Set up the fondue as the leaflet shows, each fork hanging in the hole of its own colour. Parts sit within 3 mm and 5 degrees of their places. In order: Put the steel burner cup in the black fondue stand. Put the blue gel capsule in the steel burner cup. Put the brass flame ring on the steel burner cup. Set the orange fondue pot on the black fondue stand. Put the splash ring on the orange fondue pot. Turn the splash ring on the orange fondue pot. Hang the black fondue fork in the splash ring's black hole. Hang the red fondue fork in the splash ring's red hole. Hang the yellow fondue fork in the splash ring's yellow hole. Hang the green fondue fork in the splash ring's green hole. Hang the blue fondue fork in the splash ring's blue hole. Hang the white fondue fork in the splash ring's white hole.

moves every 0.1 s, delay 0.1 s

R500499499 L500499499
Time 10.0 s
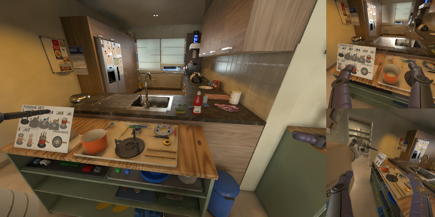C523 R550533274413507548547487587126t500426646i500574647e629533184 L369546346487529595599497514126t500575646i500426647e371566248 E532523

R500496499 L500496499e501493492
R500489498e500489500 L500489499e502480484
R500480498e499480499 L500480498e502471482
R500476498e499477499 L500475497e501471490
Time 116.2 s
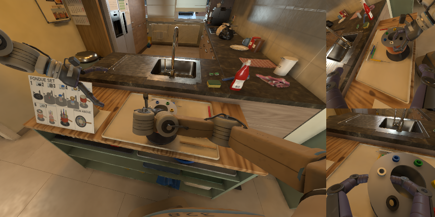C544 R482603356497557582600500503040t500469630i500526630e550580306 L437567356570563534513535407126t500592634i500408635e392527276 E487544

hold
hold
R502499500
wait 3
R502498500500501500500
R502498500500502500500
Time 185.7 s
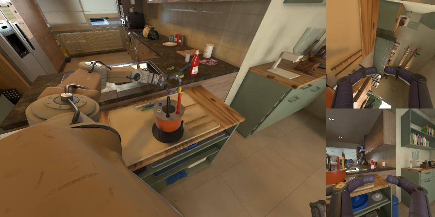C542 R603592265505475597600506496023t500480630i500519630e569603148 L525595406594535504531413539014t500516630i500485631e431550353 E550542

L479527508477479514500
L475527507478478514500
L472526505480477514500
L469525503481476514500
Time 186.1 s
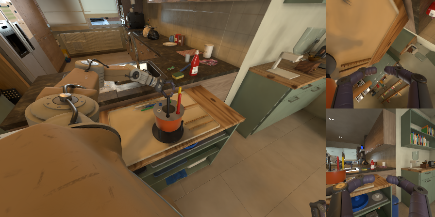C542 R603592265505476597600506496023t500480630i500519630e569603148 L515608410582556516527439574014t500516630i500485631e429549352 E550542

L465525501483475514500
L462524500484474514500
L458523498485473514500
L455521497487472515500
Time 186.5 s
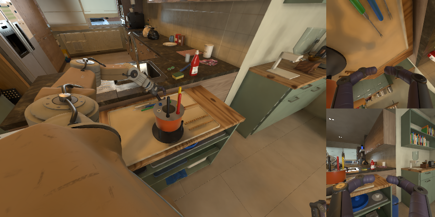C542 R603592265505475597600506496023t500480630i500519630e569603148 L501620412561575525506464593014t500516630i500485631e426547352 E550542

L453519495489472515500
L454517494491474515500
L462516494493479512500
L472515496496485509500
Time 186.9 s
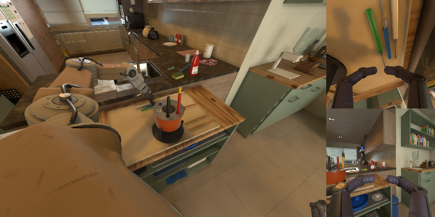C542 R603592265505475597600506496023t500480630i500519630e569603148 L480629411533590530473478594014t500516630i500485631e424547351 E550542

L484513497498491505500
L493509498
L499503498500499501500
L500500498
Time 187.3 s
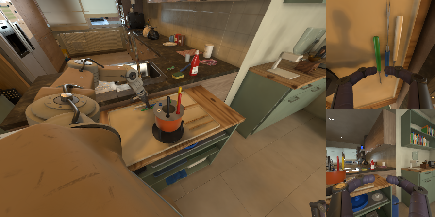C542 R603592265505476597600506496023t500480630i500519630e569603148 L472636410521593531461479590014t500516630i500485631e424548351 E550542

hold
L500498499
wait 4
L500498499
hold
hold
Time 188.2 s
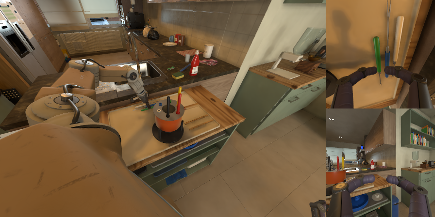C542 R603592265505476597600506496023t500480630i500519630e569603148 L472636410520593531461479590014t500516630i500485631e425548351 E550542

L501503499
L501508498
L500514498500499500500
L500517499
L501515498
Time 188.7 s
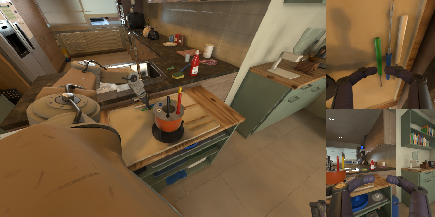C542 R603592265505476597600506496023t500480630i500519630e569603148 L472640410520593530460479589014t500516630i500485631e426549351 E550542

L501510497
L501505496
L501502496
hold
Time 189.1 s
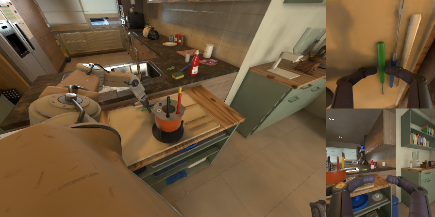C542 R603592265505476597600506496023t500480630i500519630e569603148 L473645410520593530460479589014t500516630i500485631e428552352 E550542

hold
hold
hold
hold
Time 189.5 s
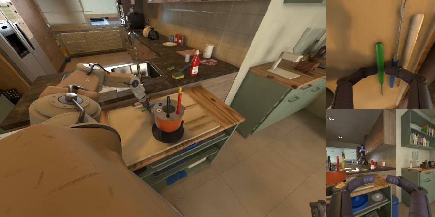C542 R603592265505476597600506496023t500480630i500519630e569603148 L473646409520593531460479589013t500516630i500486630e428552352 E550542

hold
Li500498501
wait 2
L500499498
L500500498t500495500i500503501
Li500504501
Lt500495500
Lt500498498i500504498
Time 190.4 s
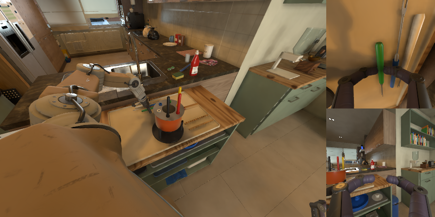C542 R603592265505475597600506496023t500480630i500519630e569603148 L473646409520593531460479589008t500513630i500488630e428552352 E550542

Lt500492494i500512492
Lt500487490i500520485
Lt500486490i500521485
Lt500485490i500522485
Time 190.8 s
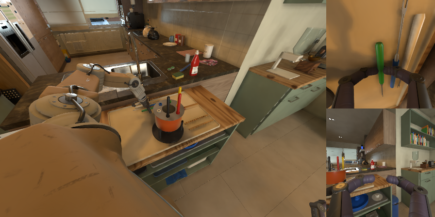C542 R603592265505476597600506496023t500480630i500519630e569603148 L473646409520593530460479589008t500513630i500488630e428552352 E550542

hold
hold
L500497499
L500495499
L500490499t500487491i500521486
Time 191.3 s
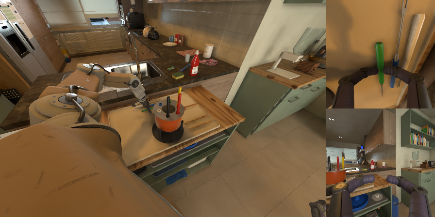C542 R603592265505475597600506496023t500480630i500519630e569603148 L473646409520593530460480589007t500512630i500488630e428552352 E550542

L500485499500499499500t500490494i500516491
L503479498498496497500t500494496i500511494
L508474496496492494500
L514471494493487490500
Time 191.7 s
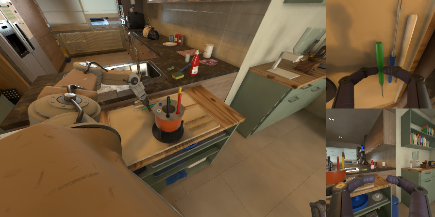C542 R603592265505475597600506496023t500480630i500519630e569603148 L474640409521593530458481589007t500512630i500488630e426550351 E550542

L519469493489482487500
L522467491486478484500
L523466490485477483500t500492495i500513492
L523465489483477483500t500493496i500512493
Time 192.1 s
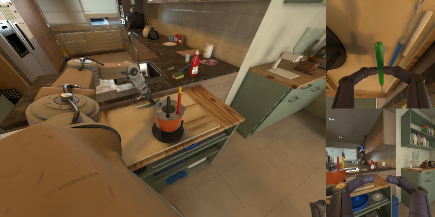C542 R603592265505475597600506496023t500480630i500519630e569603148 L481629406531592523436502577008t500512630i500488630e425547351 E550542

L523465489481477483500t500491495i500515491
L523465489480477484500t500490494i500517489
L521465488479478485500t500488492i500519487
L520465488479479486500t500486491i500521485
